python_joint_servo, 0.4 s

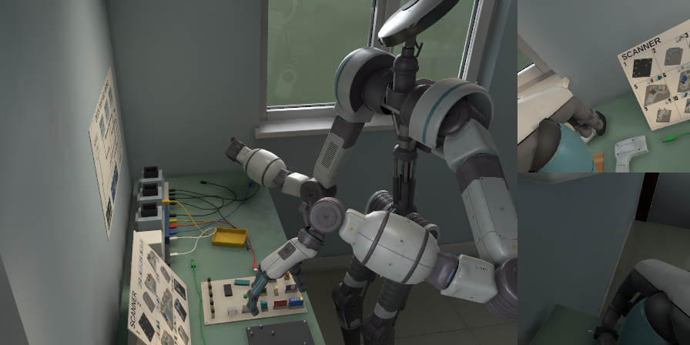R joints 17 6 67 90 -49 -103 130, 130 -776 752, -10 -41 -91, -95 30 -3, 0, tips 24 44 133, 27 72 135, 9 56 78. L joints 42 57 -38 123 41 -81 48, 604 273 1052, 0 0 -100, -100 0 0, 119, tips 21 14 152, 30 -130 154, 6 -130 154. Torso joints 569. Base. Camera 1069 1058 1911, -40 -78 -49, -89 46 1
right.servo_j([0.292, 0.102, 1.170, 1.563, -0.863, -1.792, 2.261])
right.gripper.move(0.000)
right.move_thumb(0.024, 0.044, 0.133)
right.move_index(0.027, 0.072, 0.135)
right.move_middle(0.009, 0.056, 0.078)
left.servo_j([0.732, 0.995, -0.661, 2.145, 0.708, -1.413, 0.842])
left.gripper.move(0.119)
left.move_thumb(0.021, 0.014, 0.152)
left.move_index(0.030, -0.130, 0.154)
left.move_middle(0.006, -0.130, 0.154)
torso.move(0.569)
base.move(0.000, 0.000, 0.000)

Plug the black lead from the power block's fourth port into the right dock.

right.servo_j([0.273, 0.109, 1.059, 1.694, -0.855, -1.826, 2.066])
right.move_thumb(0.025, 0.051, 0.129)
right.move_index(0.029, 0.064, 0.131)
left.servo_j([0.733, 0.995, -0.661, 2.146, 0.708, -1.414, 0.842])
left.move_thumb(0.021, 0.013, 0.152)
